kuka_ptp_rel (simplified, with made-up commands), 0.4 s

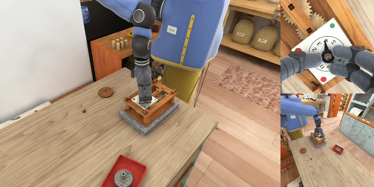R joints 118 23 -109 115 -66 20 149, 649 25 125, -1 10 -99, 82 57 6, 12, tips 0 -20 159, 15 16 162, -15 14 161. Torso joints 564. Base. Camera 1211 290 687, -67 -34 -65, -48 87 4

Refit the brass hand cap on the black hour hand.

PTP_REL {A1 2.84, A2 2.07, A3 -0.53, A4 -0.43, A5 -0.86, A6 2.70, A7 -2.47}
GRIP(23.4)
SET_thumb({thumb_x 0.0, thumb_y -3.3, thumb_z 0.0})
SET_index({index_x 0.0, index_y 5.9, index_z -1.2})
SET_middle({middle_x 0.0, middle_y 7.0, middle_z -0.1})
SET_torso({t1 -0.8})
